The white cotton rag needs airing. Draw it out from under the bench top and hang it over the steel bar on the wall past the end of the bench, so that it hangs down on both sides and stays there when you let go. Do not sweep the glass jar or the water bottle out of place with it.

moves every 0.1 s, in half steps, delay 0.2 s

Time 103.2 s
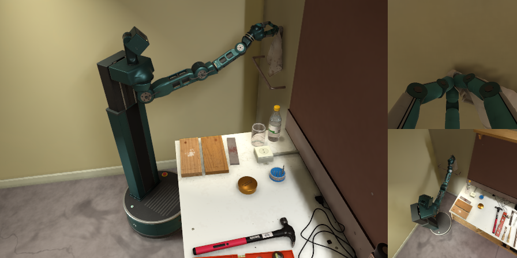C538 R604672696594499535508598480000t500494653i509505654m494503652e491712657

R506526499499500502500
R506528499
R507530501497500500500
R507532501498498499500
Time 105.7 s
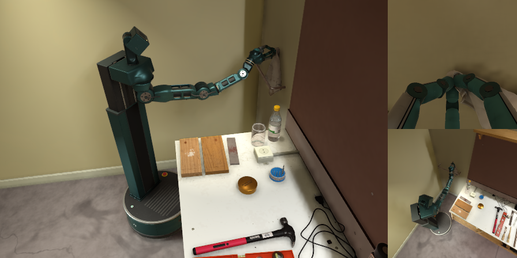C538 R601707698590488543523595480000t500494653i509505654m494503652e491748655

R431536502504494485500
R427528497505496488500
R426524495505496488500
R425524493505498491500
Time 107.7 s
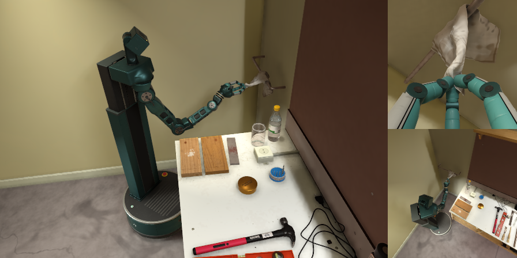C538 R560767695591503541507597477000t500494653i509505654m494503652e449804648

R549556504493502518500
R549546504494502516500m529483475
R543540505494502513500
R533528504495502512500
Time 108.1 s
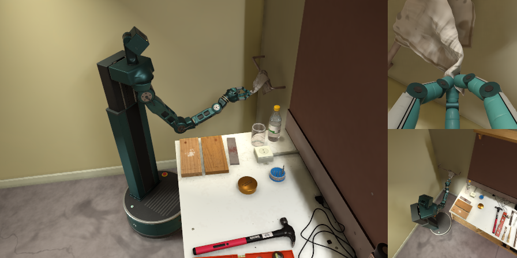C538 R570780696591516539495596473000t500494653i509505654m494503652e455800649

R522518502496500507500
R510508501
R503502500499500502500
hold
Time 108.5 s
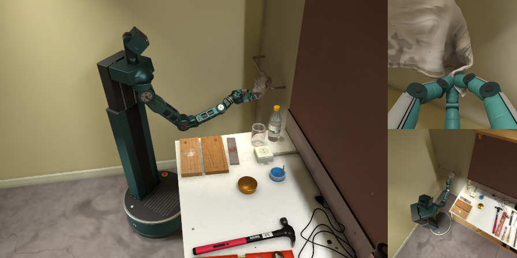C538 R575784697590522538489595470000t500494653i509505654m494503652e459798650

hold
R499500502
hold
hold
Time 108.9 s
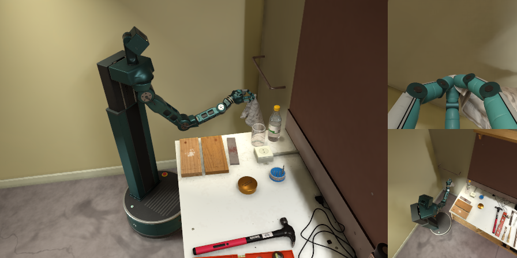C538 R575784697590523538489595470000t500494653i509505654m494503652e459797650

hold
hold
hold
hold
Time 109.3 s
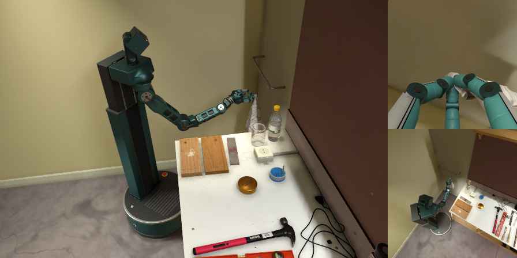C538 R575784697590523538489595470000t500494653i509505654m494503652e459798650

hold
hold
hold
hold
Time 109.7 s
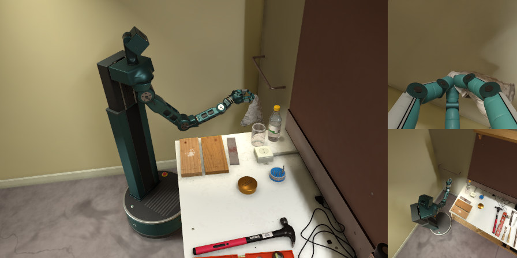C538 R575784697590523538489595470000t500494653i509505654m494503652e459798650

hold
hold
hold
hold
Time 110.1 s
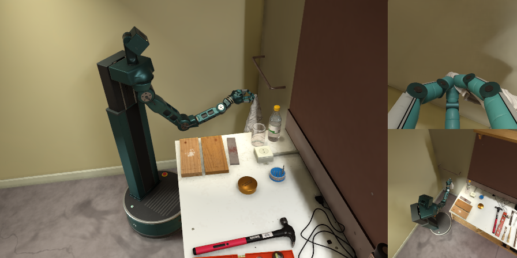C538 R575784697590523538489595470000t500494653i509505654m494503652e459798650

hold
hold
hold
hold
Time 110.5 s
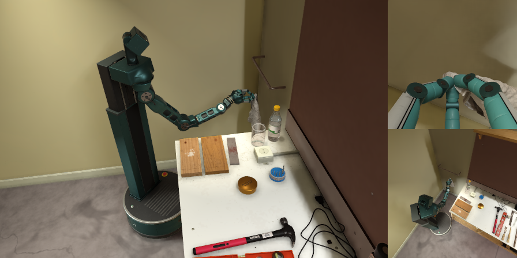C538 R575784697590523538489595470000t500494653i509505654m494503652e459798650

hold
hold
hold
hold
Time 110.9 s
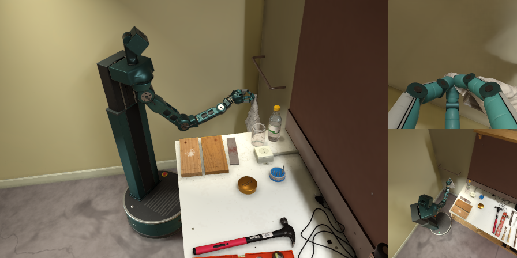C538 R575784697590523538489595470000t500494653i509505654m494503652e459798650

hold
hold
hold
hold
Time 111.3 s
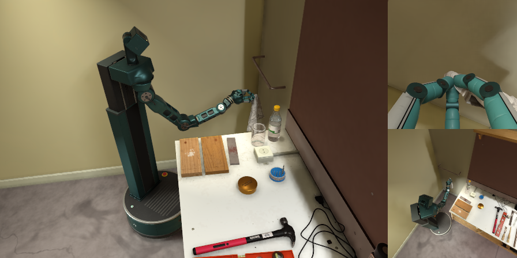C538 R575784697590523538489595470000t500494653i509505654m494503652e459798650

hold
hold
hold
hold
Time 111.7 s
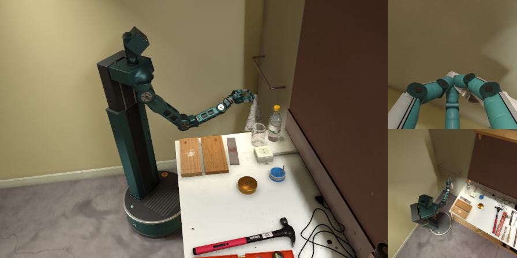C538 R575784697590523538489595470000t500494653i509505654m494503652e459798650

hold
hold
hold
hold
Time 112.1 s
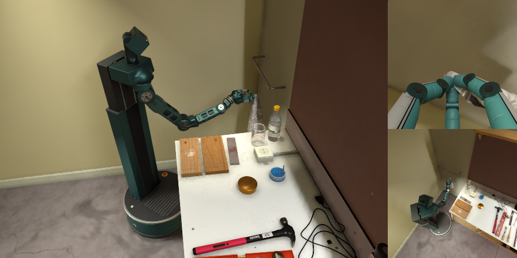C538 R575784697590523538489595470000t500494653i509505654m494503652e459798650

hold
hold
hold
hold
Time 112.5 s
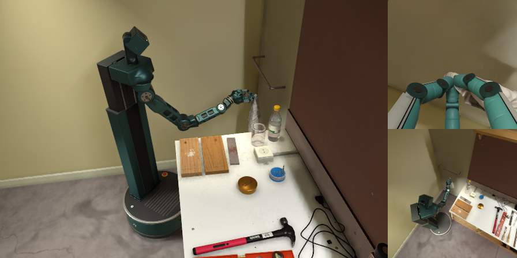C538 R575784697590523538489595470000t500494653i509505654m494503652e459798650

hold
hold
hold
hold
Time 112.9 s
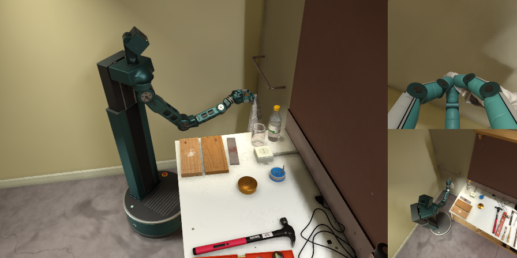C538 R575784697590523538489595470000t500494653i509505654m494503652e459798650

hold
R500492500501500498500
R498480499503500497500
R497464497504500493500
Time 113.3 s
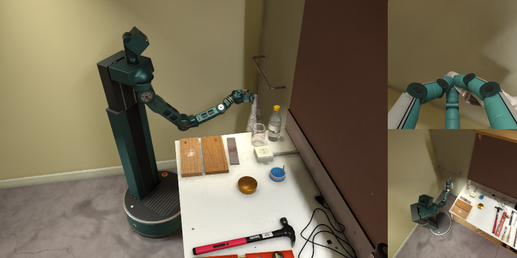C538 R575784697590522538489595470000t500494653i509505654m494503652e459797650

R497450497505500488500
R495434496506500487500
R495418496507500485500
R495406496507500482500
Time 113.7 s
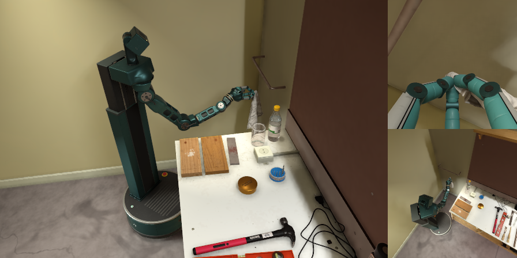C538 R574773696591514539496596474000t500494653i509505654m494503652e460797651

R494400495508498481500
R494398495508498481500
R495396496507498482500
R498398496507498482500
